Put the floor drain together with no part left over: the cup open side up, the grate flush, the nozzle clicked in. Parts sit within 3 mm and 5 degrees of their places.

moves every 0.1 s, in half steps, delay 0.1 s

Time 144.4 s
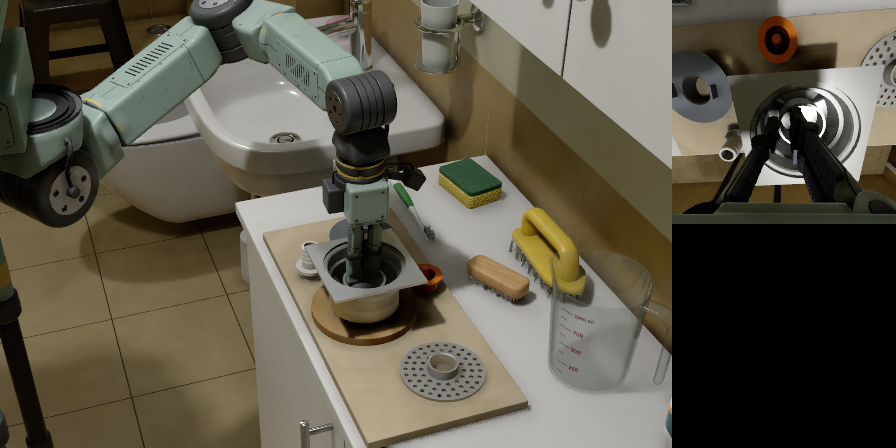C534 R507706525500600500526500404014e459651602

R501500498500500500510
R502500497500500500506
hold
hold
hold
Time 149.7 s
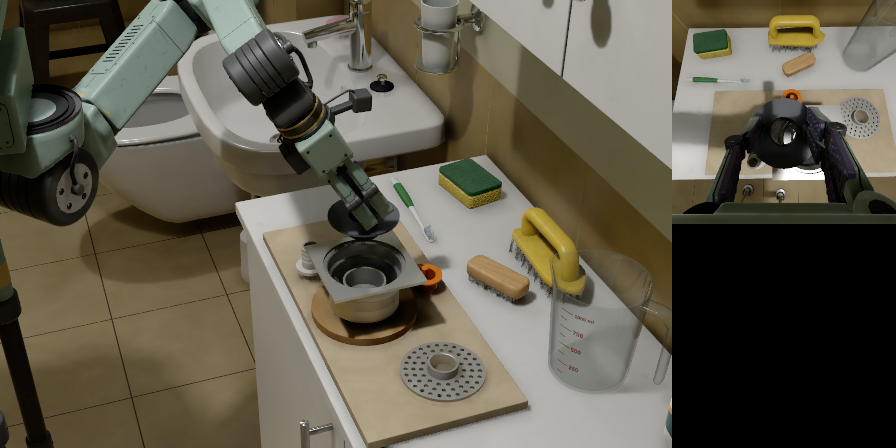C534 R508683529550585517532500405057e448641606

R500510451e539492461
R499506476498500499500e517496480
hold
R500502500
R500500500500500500500
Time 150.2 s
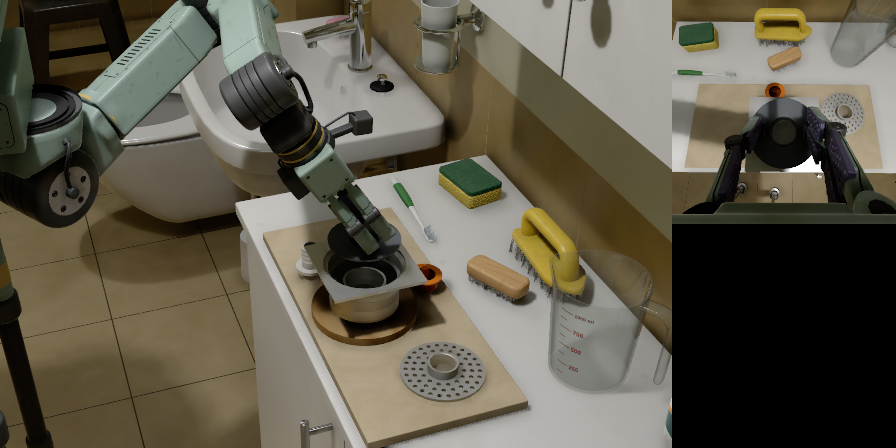C534 R508684520550585517533500406057e458640598

R500504500
R500530500
R500554500
R500554500
R501542498
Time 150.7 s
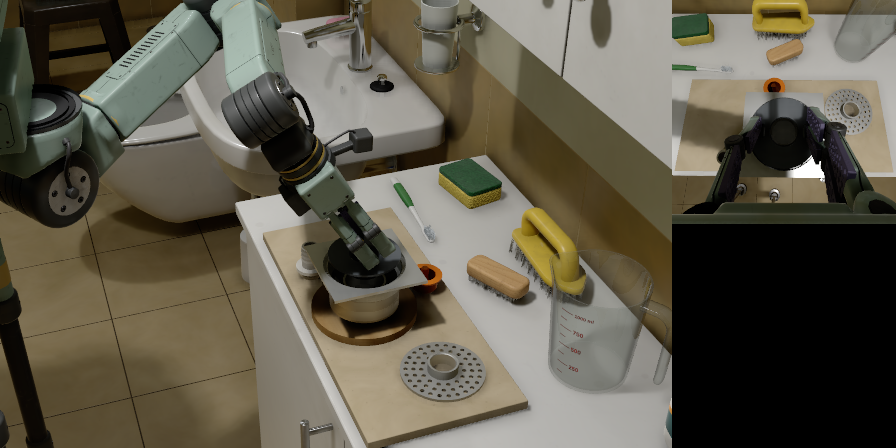C534 R508693520550585518533500406057e459643598

R500530500
R498524499
R500516500
R500510500
hold
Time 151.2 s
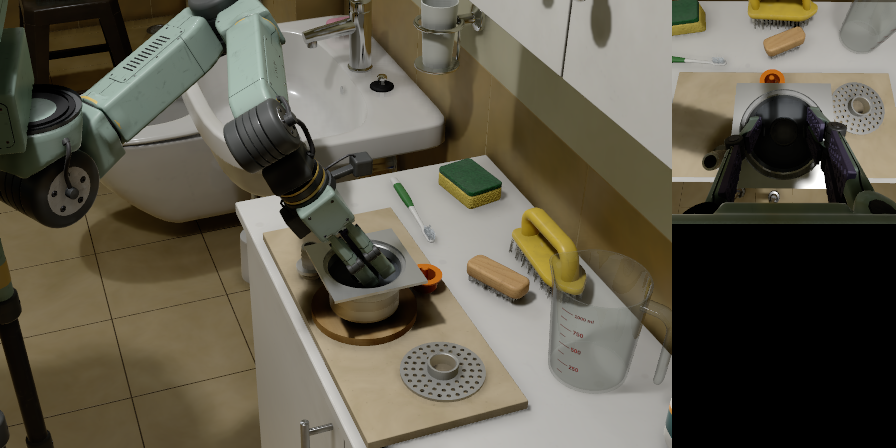C534 R508699520550585518533500406057e460645598

hold
R499500502500500500510
R499500502500500500506
hold
hold
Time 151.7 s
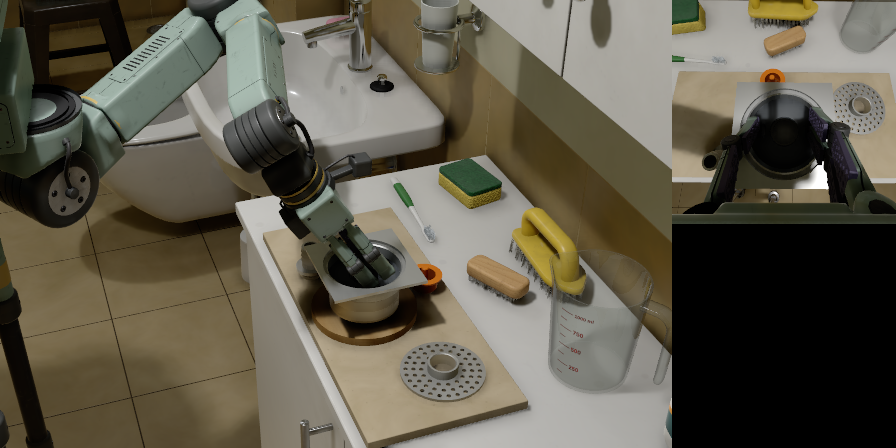C534 R508699521550585517533500406063e460645598

hold
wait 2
R502476501
R507452504499498502460
R531452519495492508460
R558466536492486516460
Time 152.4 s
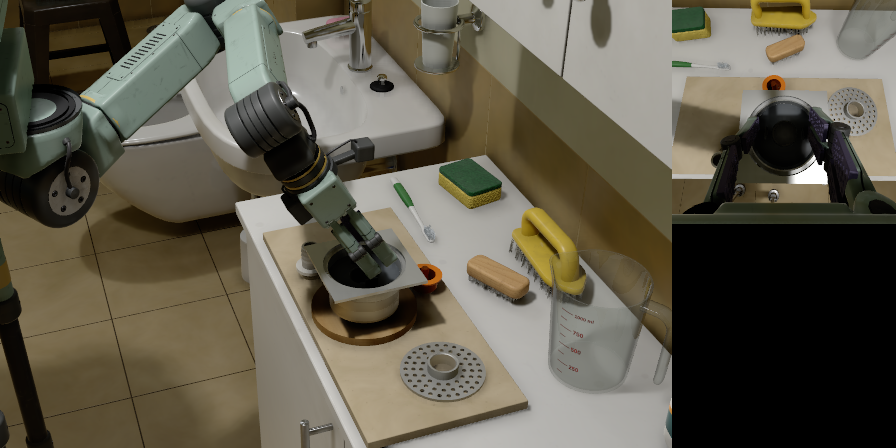C534 R511692522548586517536499407057e458643599

R575488547489482521500
R575508547488480523500e517530499
R564536540488478523500e524538496
R550556529489478521500e524540496
R529560518492482516500e522538495
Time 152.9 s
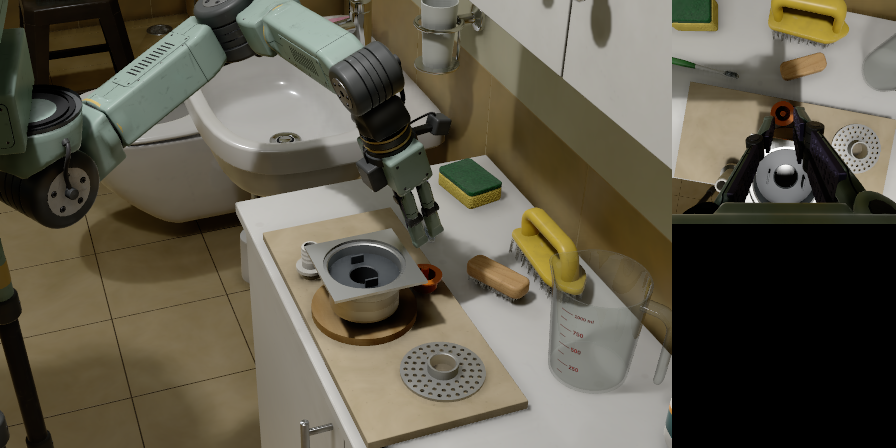C534 R529697533525596514553499415023e463651598

R510550506495488511500
R502528501499494506500
R500508500
hold
hold
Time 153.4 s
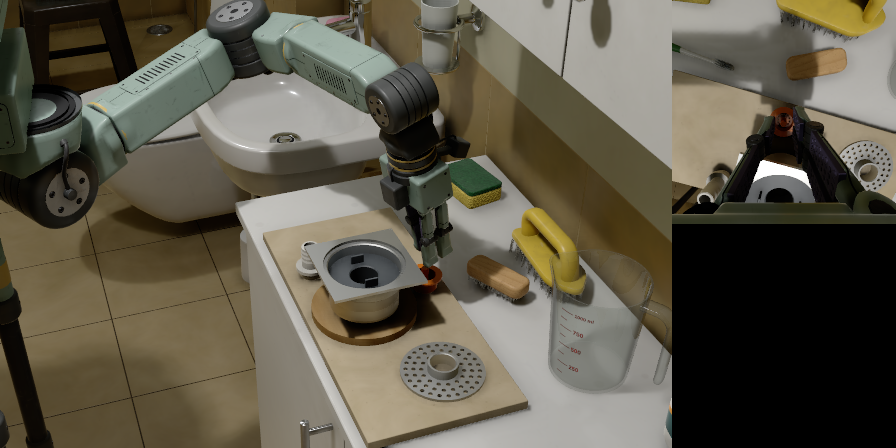C534 R530703534518597513558500418023e465655598

R500512500
R500524500
R500526500
R500522500
R500518500
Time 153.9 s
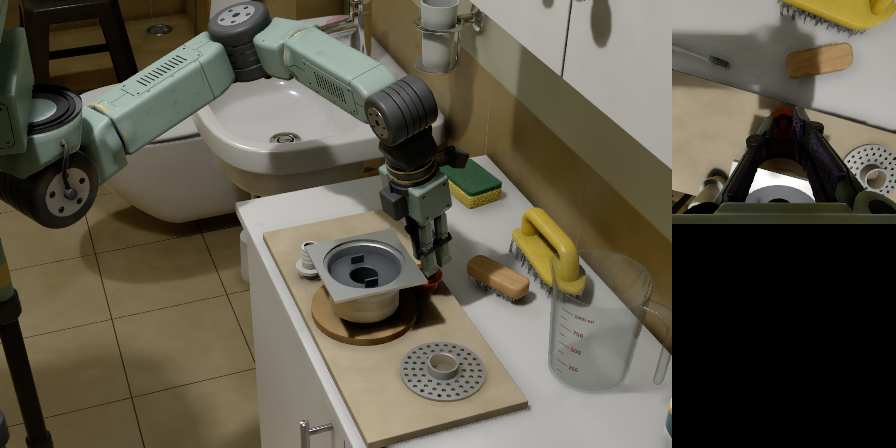C534 R530708534518597513558500418023e465657598

R500514500
R500510500
R500506500
hold
R500502500500500500485
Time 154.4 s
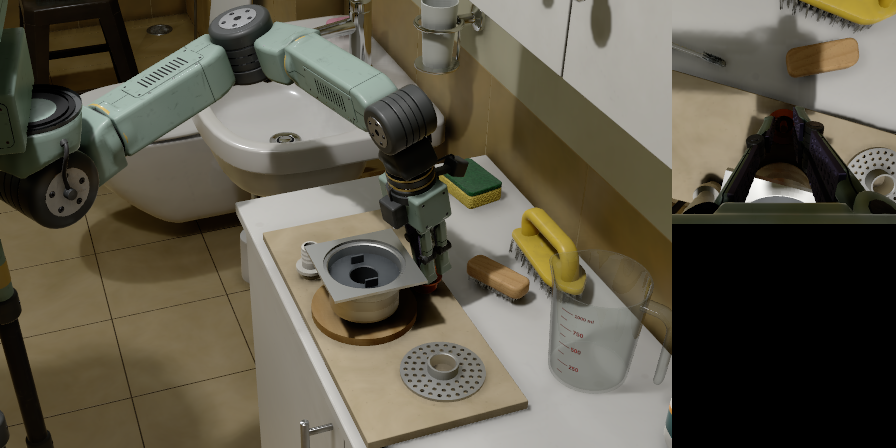C534 R530711534518597513558500418023e465658599

hold
hold
hold
hold
hold
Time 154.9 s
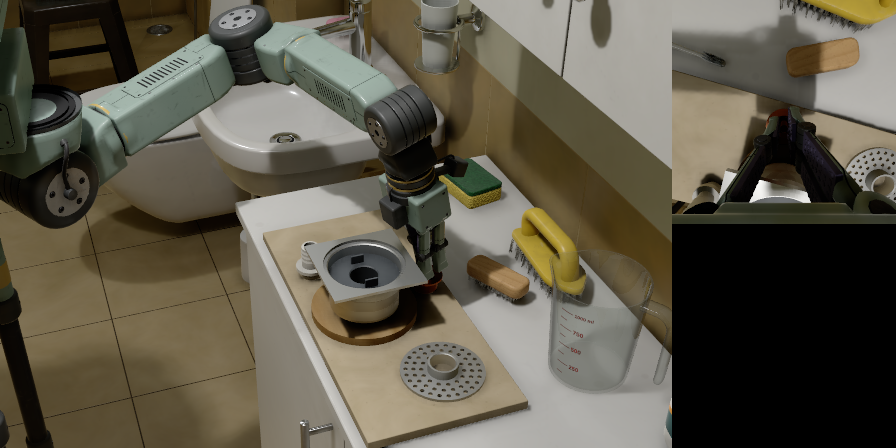C534 R530711534518597513558500418009e465659599

hold
R500500500500500500497
hold
hold
hold
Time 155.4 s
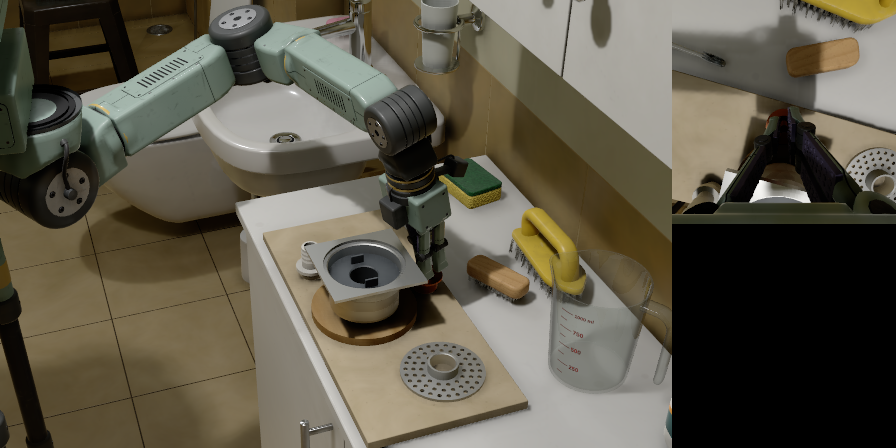C534 R530711534518597513558500418009e465659599

hold
R500472500
R500442500
R498414499
R493404496
R469414481500508500500
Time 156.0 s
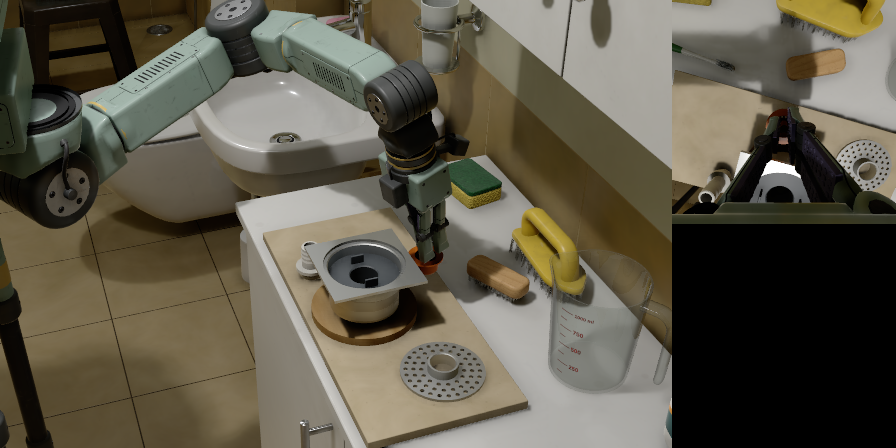C534 R530700534519597513558500418009e465653597

R442436464500518500500
R426468452500526500500
R421490448501528503500e496498502
R435506457501526503500e501506503
R454512469500520500500e503510502
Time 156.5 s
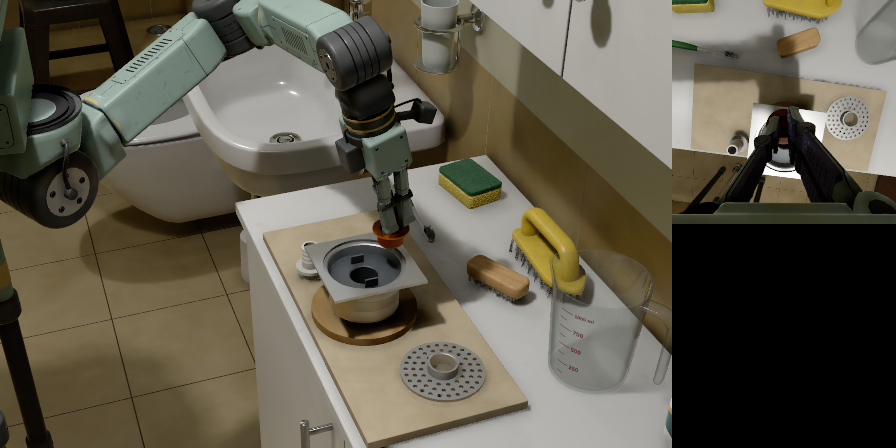C534 R513685523521597509541500409009e462646597

R476510485e502506501
hold
hold
hold
R500524500
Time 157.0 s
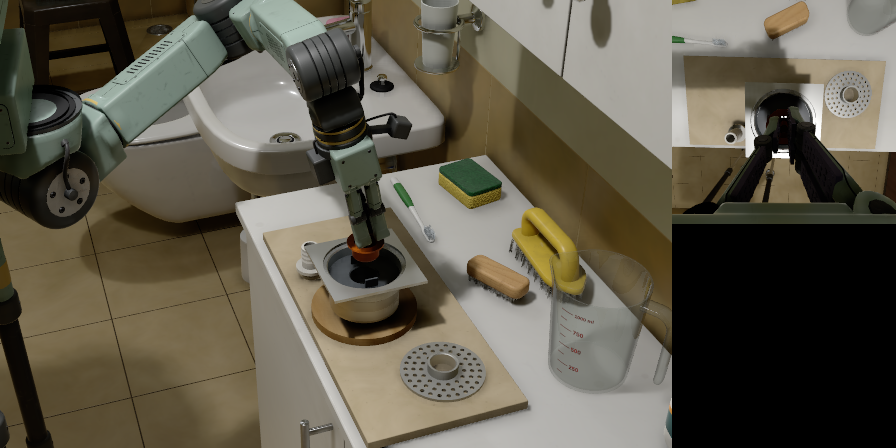C534 R509687520522597508535500406009e462647597

R500546500
R500548500
R500538500
R499530502
R500524500
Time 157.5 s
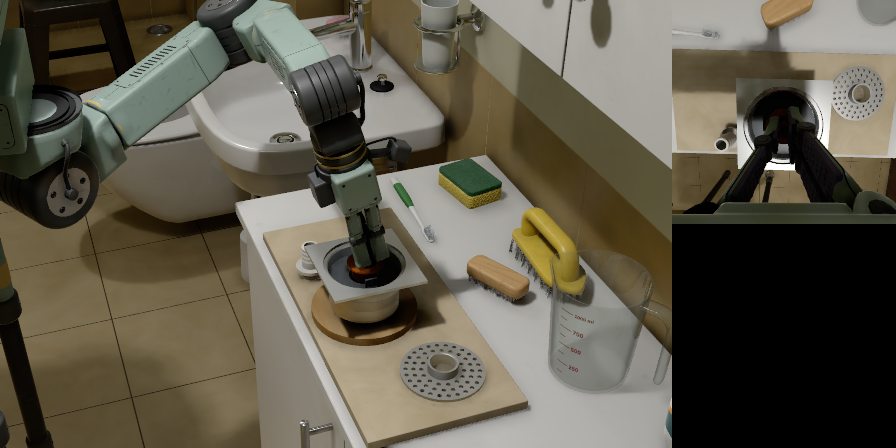C534 R509696521521597508535500406009e463651598

R500516500
R500510500
R500504500
hold
hold
R500500500500500500506
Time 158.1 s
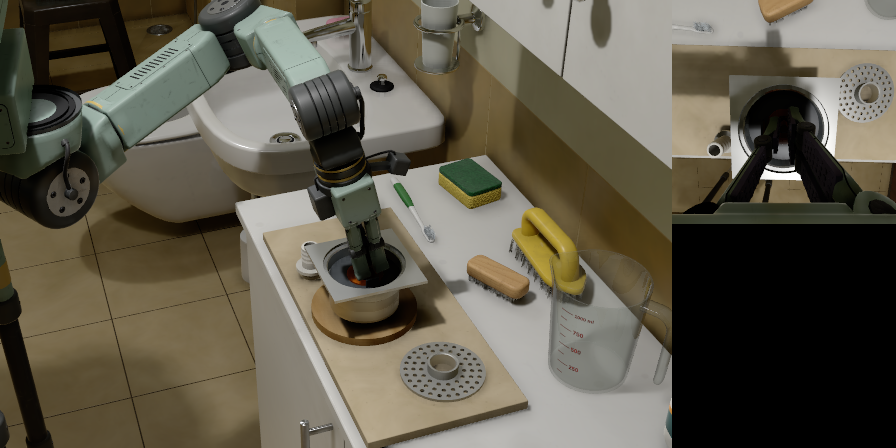C534 R509700521521597508535500406009e463652599

hold
hold
hold
hold
hold
R501476498
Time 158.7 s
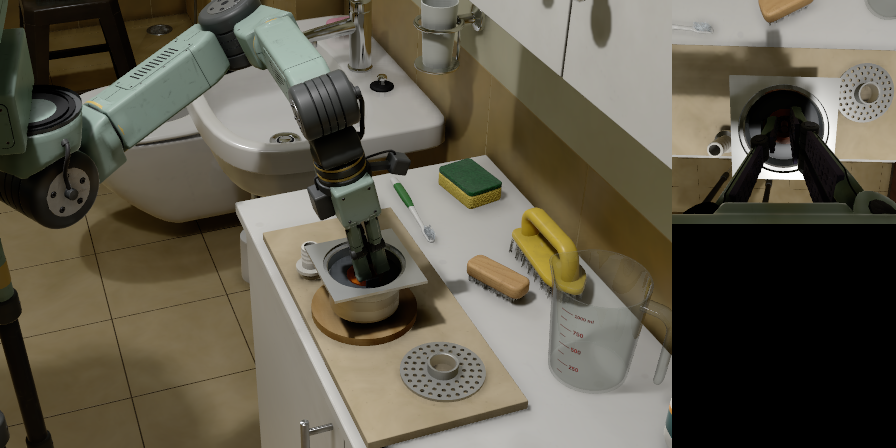C534 R509700521521597508535500406015e463652599

R504454493500502500539
R523450467501506494500
R543466439502512485500
R557482420504516479500e544486438
R560496419504516479500
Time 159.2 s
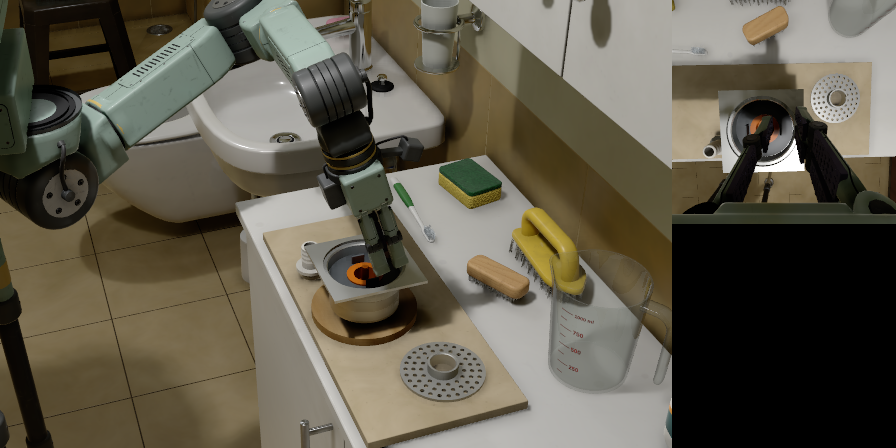C534 R517690509531595507528499404037e469647589

R560510419505516477500
R557524420503516476500
R546546434503516476500
R534564453505516477500
R520562475504512482500
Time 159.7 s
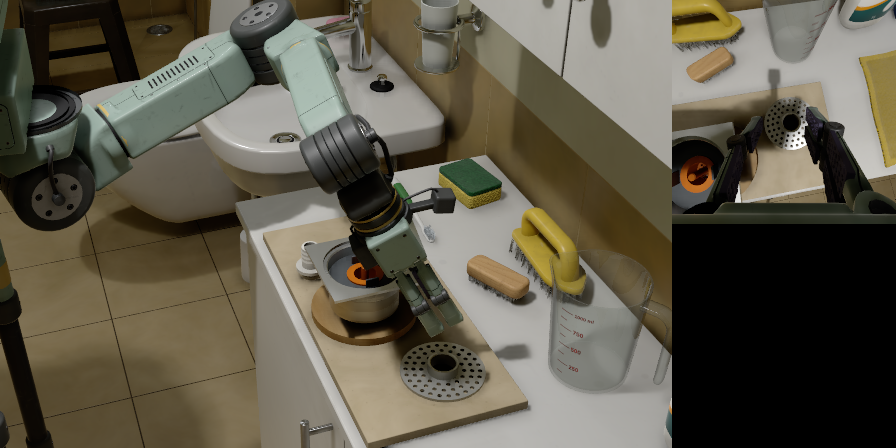C534 R530699491550586506513499401054e478648575

R507552488503508488500
R501530498501506494500
R500510500
hold
hold
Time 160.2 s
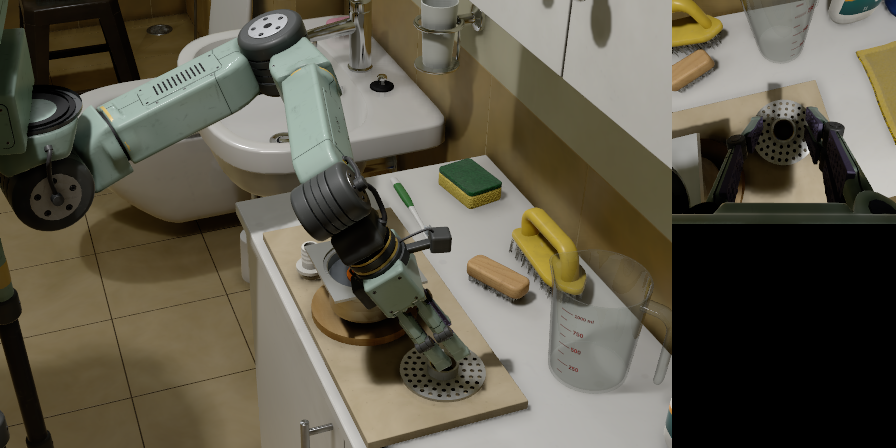C534 R532706489555583505509500400054e479651574

R500514500
R499526502
R499530502
R500524500
R500520500
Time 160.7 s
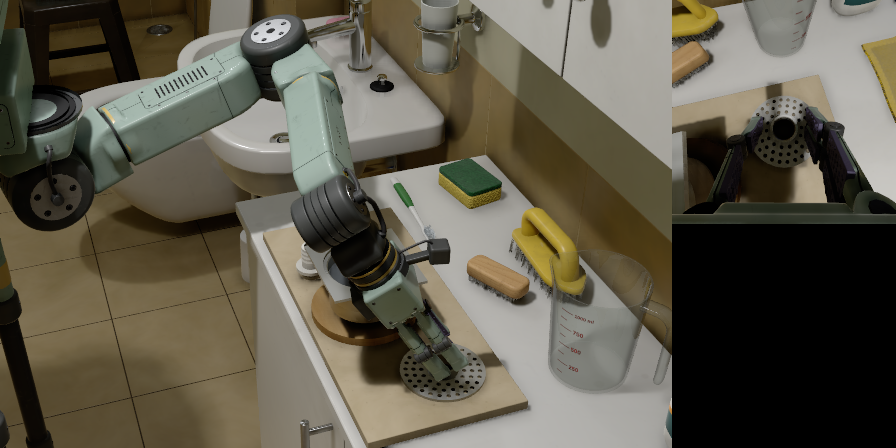C534 R531712490555583505509500400054e480653575

R500514500
R500508500
R500504500
hold
hold
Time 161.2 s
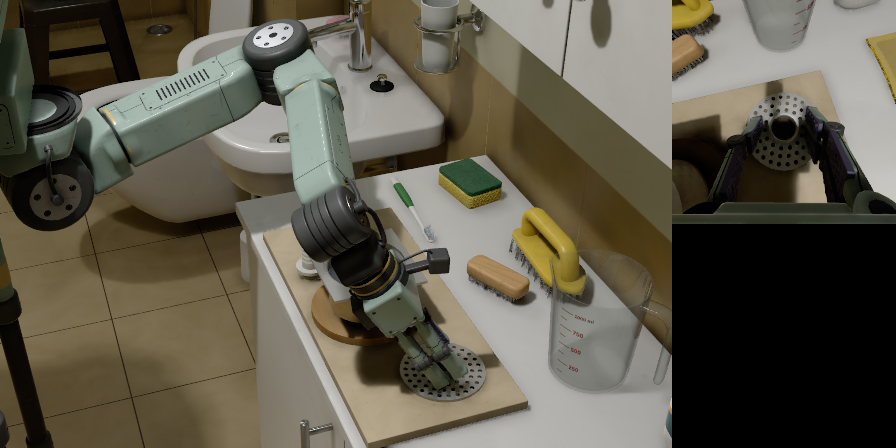C534 R532714490555583505509500400054e480654575

R500500500500500500479
hold
hold
hold
hold
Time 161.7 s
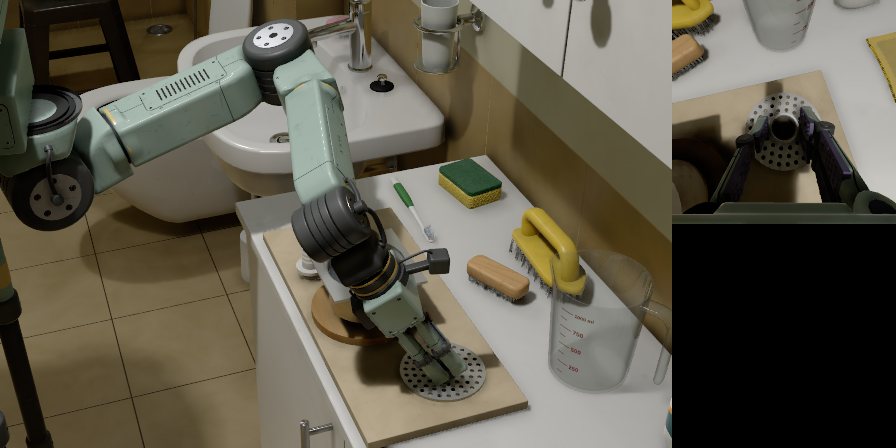C534 R532714490555583505509500400038e480654575

hold
hold
R500500500500500500492
hold
hold
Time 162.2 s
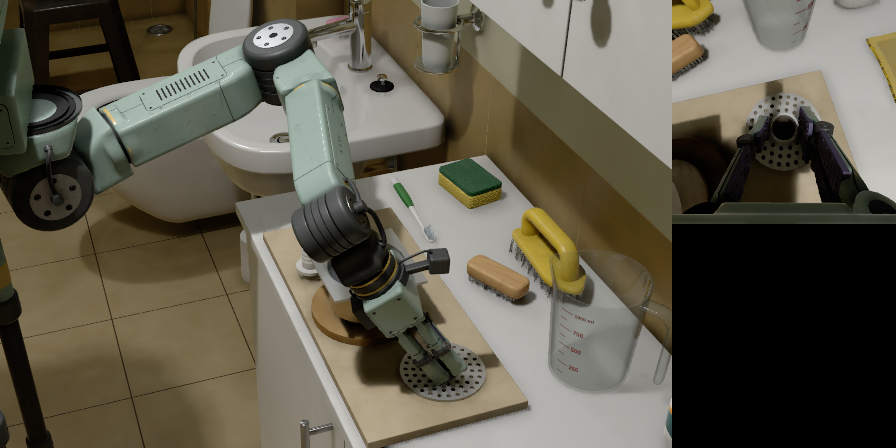C534 R532714490555583505509500400038e480654575

hold
hold
R500472500
R500442500500500500504
R495414504
R491402511500502500500e487480513
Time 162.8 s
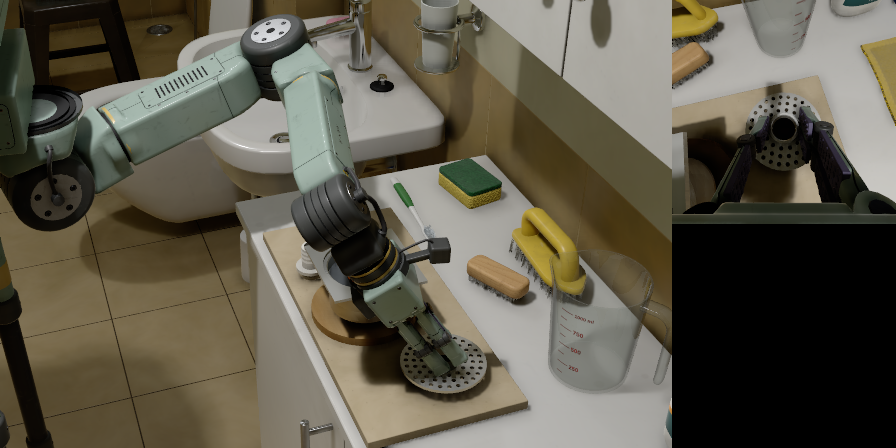C534 R531706490555584505509500400038e478649575

R473416535500512500500e479508548
R455440561500526500500e458518587
R441468579500532500500
R433484585502534501500
R435498582502532501500e414532607
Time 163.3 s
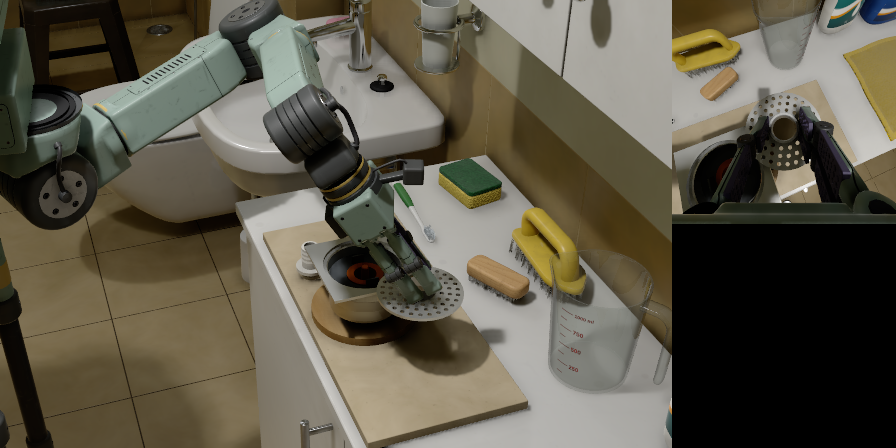C534 R520688504555583494490500400038e465653597

R439502579500532500500e404536600
R451508564500526500500
R464512546500520500500
R482510522
R494504506
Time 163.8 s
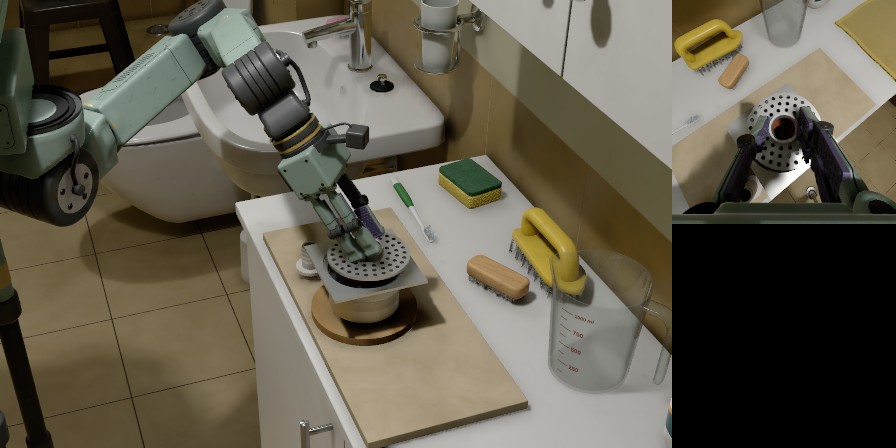C534 R508689520553583482468500405038e448662614

hold
hold
R502508501
R502516501
R500516500
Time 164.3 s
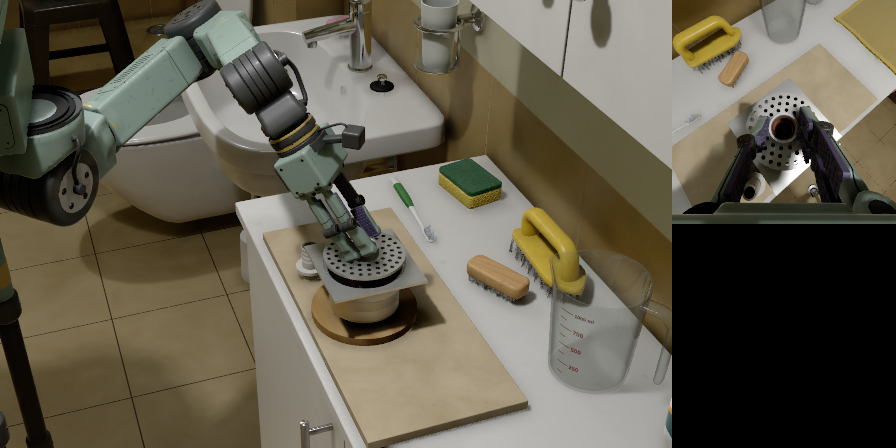C534 R507691521553583482467500406038e447663615

R500514500
R500512500
R500508500
hold
hold
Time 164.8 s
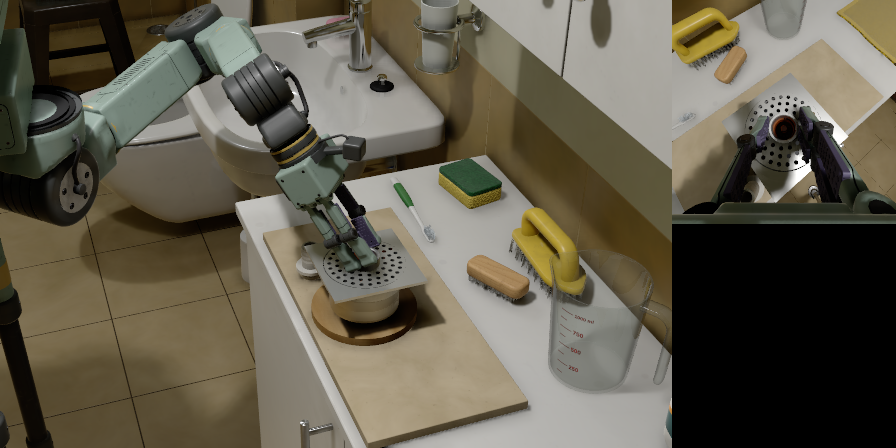C534 R507694521553583482467500406038e447665615

R500502500500502500510
hold
hold
R500500500
hold
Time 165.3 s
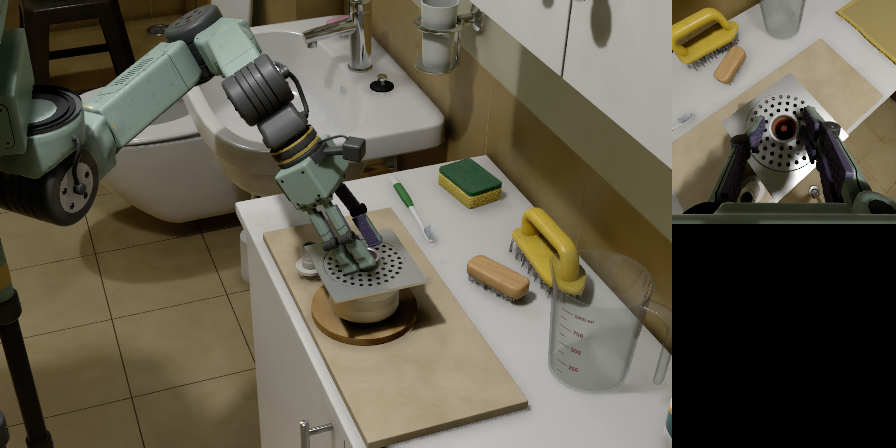C534 R507694521553583481466500406048e447665615

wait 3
R494478506500500500494
R490458513501504503500
R481462523501516503500
R474478533502528504500
R468490539502534504500
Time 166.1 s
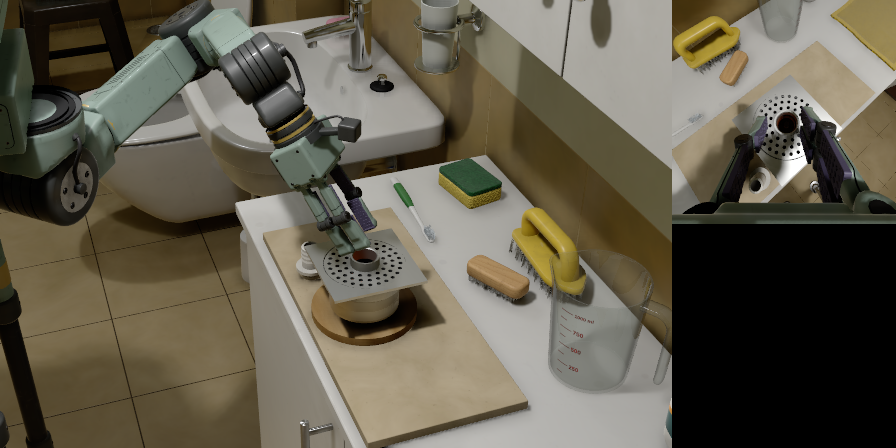C534 R504688524550584478459500409042e441666619

R466494540502536504500
R467500538502536504500
R468504539501536503500
R468510539500536500500
R469516538500534500500
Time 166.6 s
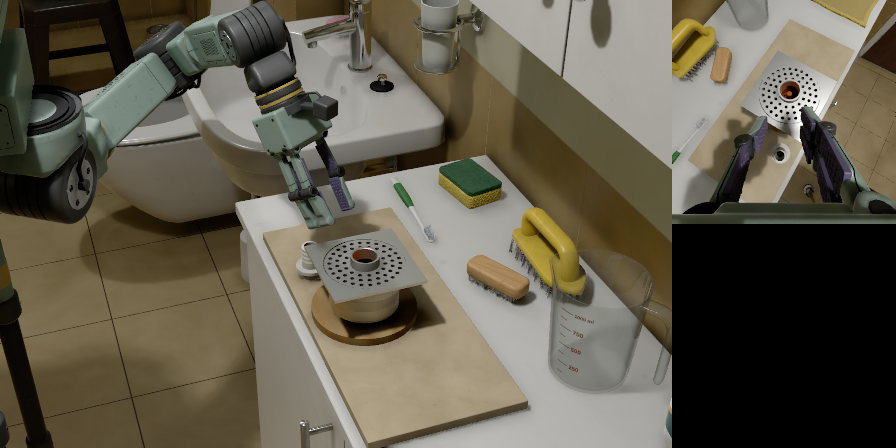C534 R495687535538585464431500428042e429681625

R474526531500534500500
R478536524498534499500
R485542517497532501500
R492540509498528499500
R496524502498518499500
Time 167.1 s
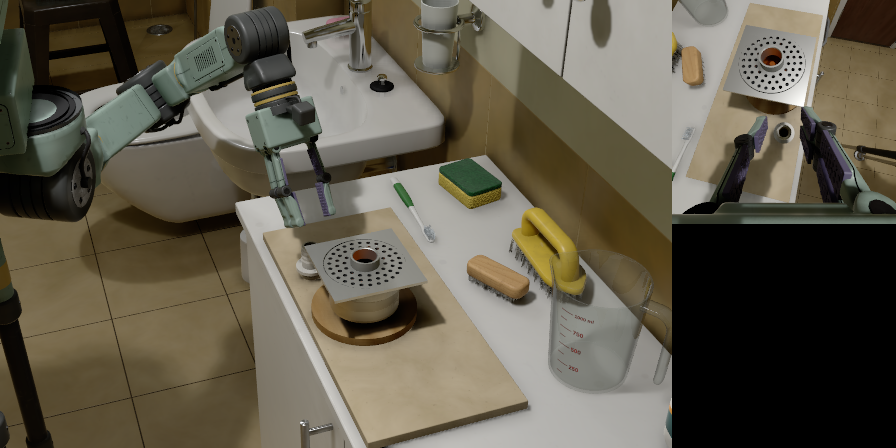C534 R489695542527584453413500450042e423695625

hold
R500500500
hold
R500502500
R502516501
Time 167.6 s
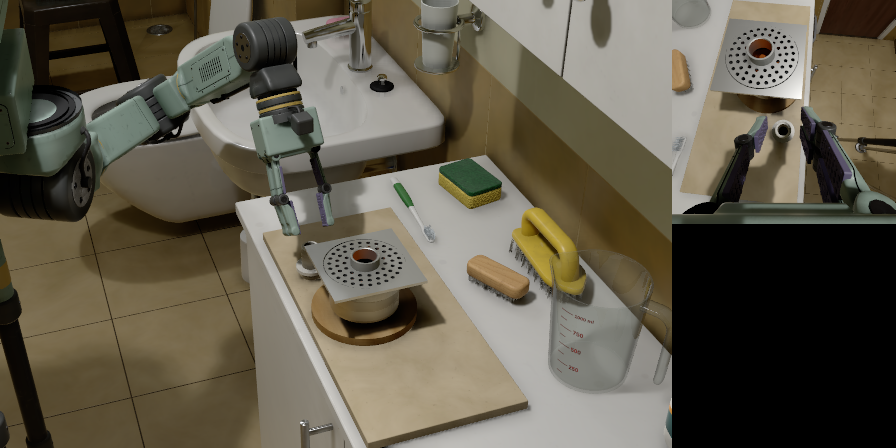C534 R489698542523584450410500457042e422699624

R501532503
R501540503
R500538500
R500530500
R500524500
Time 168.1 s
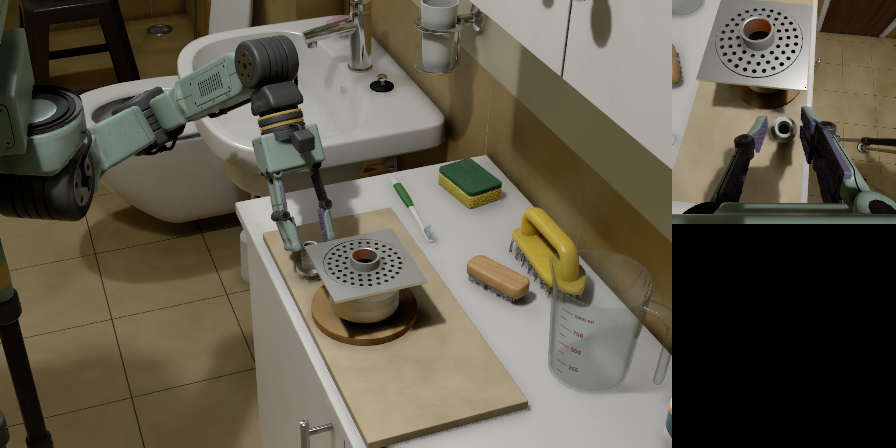C534 R489706542523584450410500457042e419706623

R500520500
R500514500
R500508500
R500504500
R500502500
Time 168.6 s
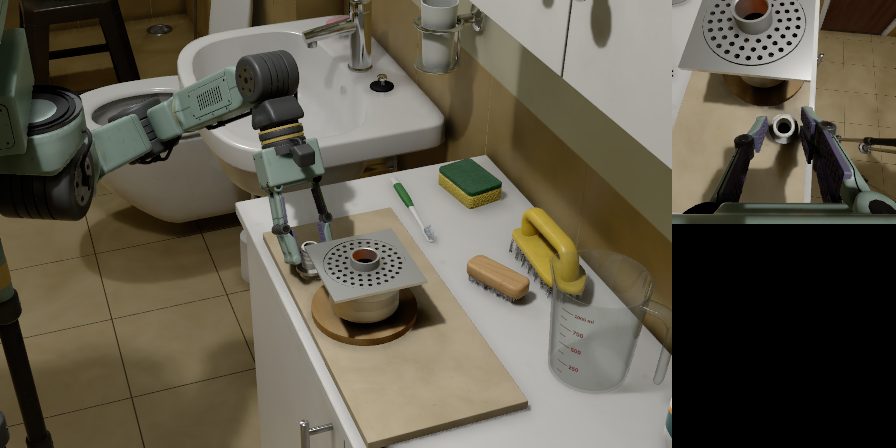C534 R489710542523584450410500457042e418708623

hold
R500500500500500500474
hold
hold
hold
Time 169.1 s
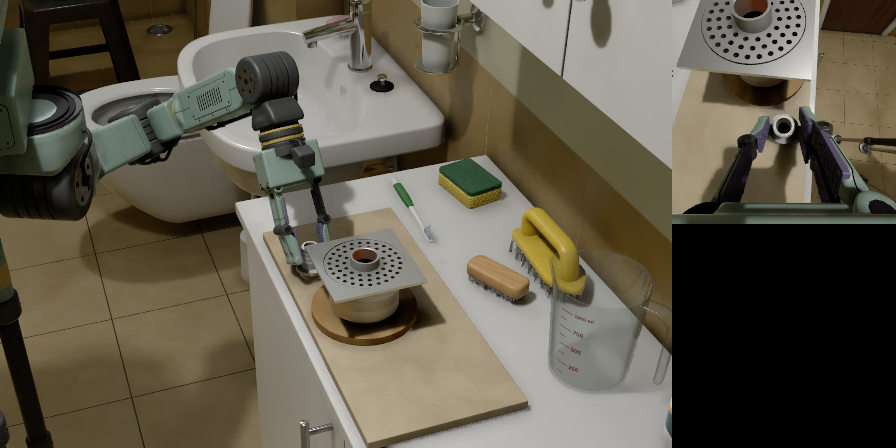C534 R489711542523584450410500457029e417708623

hold
hold
hold
hold
hold
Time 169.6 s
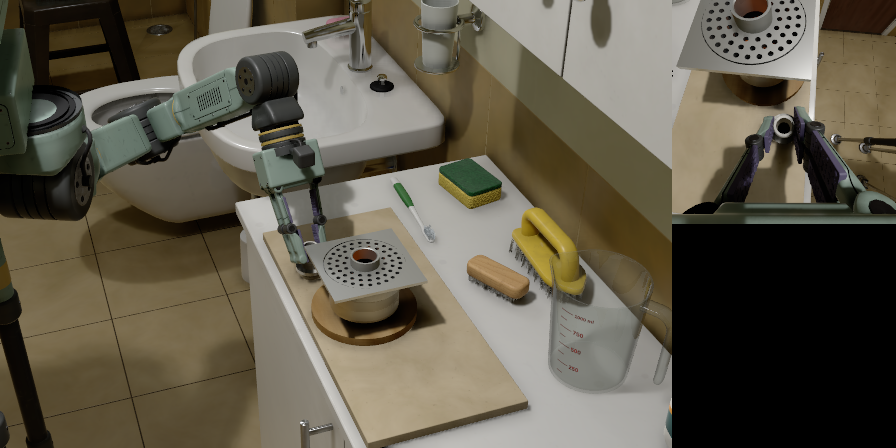C534 R489711542523584450410500457024e417708623

hold
R500472500500500500490
R500440500
R502412497
R509402489
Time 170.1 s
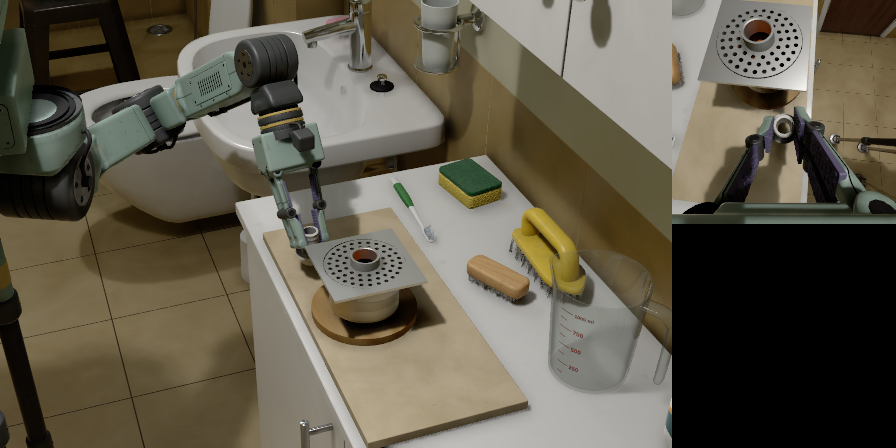C534 R489699542524584451410500457024e422699624

R530412467500496500500
R550436442500492500500e583428481
R566462425500490500500
R568480422498490499500
R557492434498492499500
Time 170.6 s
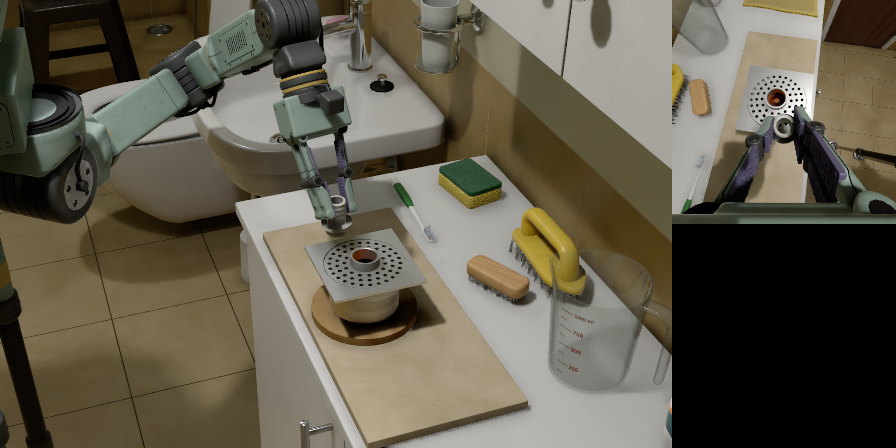C534 R501684529525584453412500452024e438683621

R540500454499494497500
R522502476
hold
hold
hold
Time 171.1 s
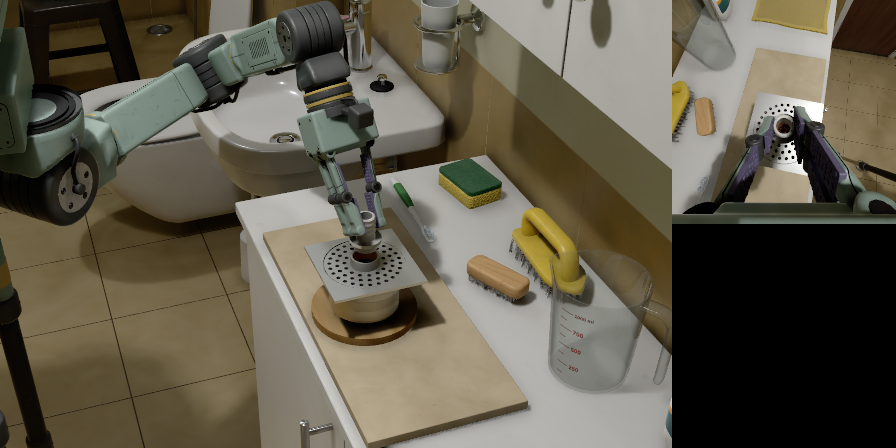C534 R508684521528584453414500449024e449677616

R500508500
R499516502
R499518502
R500518500
R500518500
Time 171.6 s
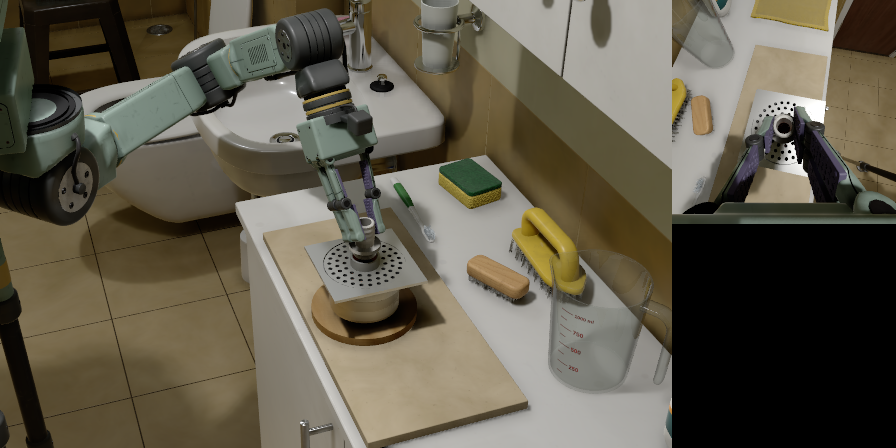C534 R508687521528584453414500449024e448680616

R500518500
R501518498
R502518497
R502520497
R503524495
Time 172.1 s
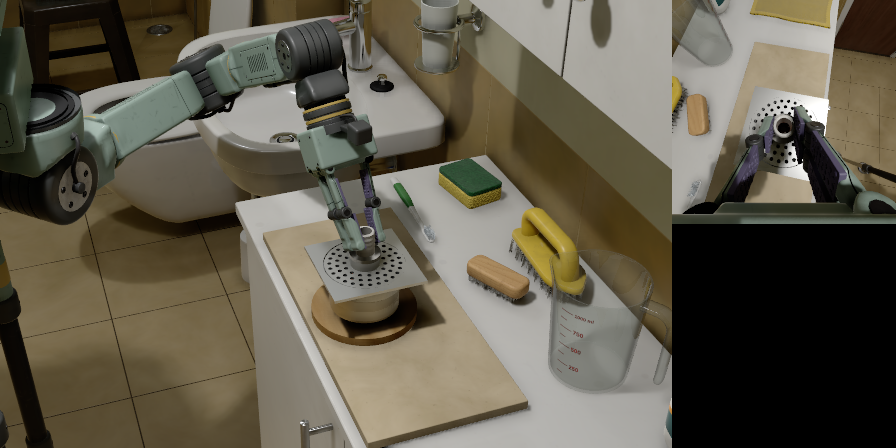C534 R508690521529583453414501449024e447682616

R503526495
hold
R502518497
R501508498
R500502500
R500496500
